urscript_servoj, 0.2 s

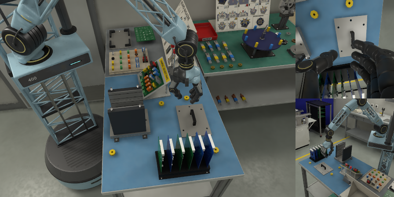R joints -41 41 4 95 -3 39 -7, 584 512 188, 5 7 -100, 59 80 8, 33, tips 0 -29 176, 30 27 178, 0 27 178, -30 27 179. Torso joints 630. Base. Camera 1076 29 928, -58 33 -75, 53 85 -4
servoj([-0.7142, 0.7174, 0.0751, 1.6643, -0.0508, 0.6798, -0.1255])
rq_move(200)
set_thumb([0.000, -0.029, 0.176])
set_index([0.030, 0.027, 0.178])
set_middle([0.000, 0.027, 0.178])
set_ring([-0.030, 0.027, 0.179])
set_torso([0.630])
set_base([0.000, 0.000, 0.0000])

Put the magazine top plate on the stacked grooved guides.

servoj([-0.6813, 0.8234, 0.1241, 1.5380, -0.0844, 0.7017, -0.2563])
set_middle([0.000, 0.028, 0.178])
set_base([0.000, 0.000, -0.0003])
